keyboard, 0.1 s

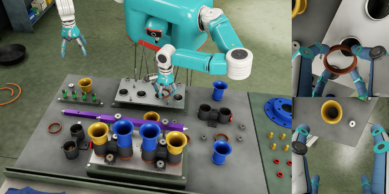R -349 696 1073, -1 100 0, -82 0 58, 126, tips 0 -73 123, 72 0 123, 0 72 123, -72 0 123. L 89 821 896, 1 100 0, -92 1 40, 53, tips 0 33 123, 33 0 123, 0 -33 123, -33 0 123. Base. Camera 916, 0 69 72, 100 0 0

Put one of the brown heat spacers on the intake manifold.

L> a6 f3 w5 x15
